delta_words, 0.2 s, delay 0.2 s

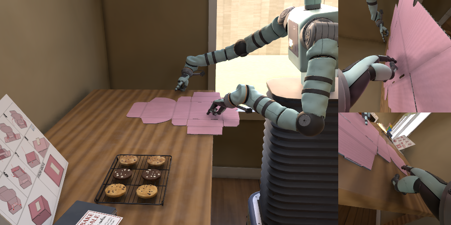R 46 589 1774, -17 95 -26, -52 -31 -80, 0, tips 28 66 80, 23 121 81, 4 33 53. L 161 569 1371, -57 82 -4, 35 20 -92, 0, tips 27 -65 80, 29 -89 103, 4 -34 54. Base. Camera 1378, -1 37 93, 100 3 0

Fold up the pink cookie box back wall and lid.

R left 19 down 3 near 13 ccw 1t500500500i500500500m500500500 L right 47 up 20 away 26 cw 5 tipright 24t500500500i497503501m500501501 B500500500
